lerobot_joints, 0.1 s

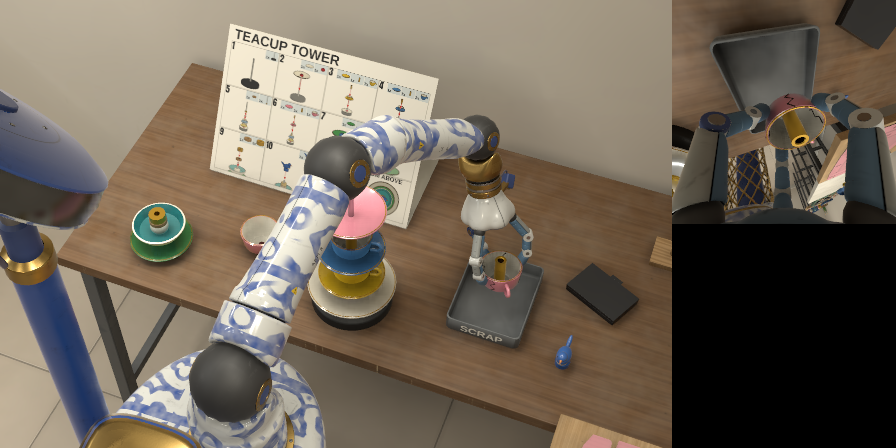R joints 5 63 -27 63 5 65 107, 566 -263 107, -24 -28 -93, -58 -73 37, 63, tips 0 -27 146, 40 19 147, -42 20 147. Torso joints 536. Camera -632 -431 1686, 59 23 -78, 34 -94 -2
{"j1.pos": 5.2, "j2.pos": 63.3, "j3.pos": -27.2, "j4.pos": 63.5, "j5.pos": 4.5, "j6.pos": 64.5, "j7.pos": 106.7, "grip.pos": 44, "thumb_x.pos": 0.0, "thumb_y.pos": -26.7, "thumb_z.pos": 146.3, "index_x.pos": 40.4, "index_y.pos": 19.5, "index_z.pos": 147.2, "middle_x.pos": -41.9, "middle_y.pos": 20.5, "middle_z.pos": 147.0, "t1.pos": 536.0}

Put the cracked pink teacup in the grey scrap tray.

{"j1.pos": 5.8, "j2.pos": 65.2, "j3.pos": -27.2, "j4.pos": 62.4, "j5.pos": 4.9, "j6.pos": 63.4, "j7.pos": 107.2, "grip.pos": 34, "thumb_x.pos": 0.0, "thumb_y.pos": -26.2, "thumb_z.pos": 146.2, "index_x.pos": 28.0, "index_y.pos": 16.5, "index_z.pos": 145.7, "middle_x.pos": -27.9, "middle_y.pos": 17.1, "middle_z.pos": 145.0, "t1.pos": 536.1}
